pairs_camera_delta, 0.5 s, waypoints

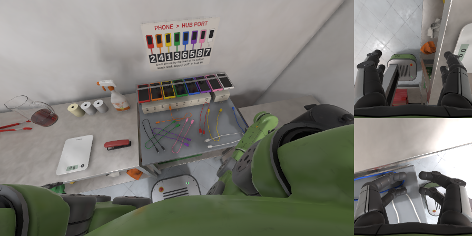R 484 143 773, 24 51 82, -1 85 -53, 21, tips 18 -19 131, 18 19 130, -18 19 130, -18 -21 130. L -572 382 529, 0 53 85, -17 -84 52, 126, tips 18 74 147, 18 -74 147, -18 -74 147, -18 74 147. Base. Camera 741, 0 -53 -85

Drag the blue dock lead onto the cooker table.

R: position x=+0 y=-6 z=-7 grip=+1 thumb thumb_x=+0 thumb_y=+0 thumb_z=+0 index index_x=+0 index_y=+0 index_z=+0 middle middle_x=+0 middle_y=+0 middle_z=+0 ring ring_x=+0 ring_y=+3 ring_z=+0 | L: position x=+0 y=+0 z=+0 | base forward=+0 left=+0 turn_left=+0.0
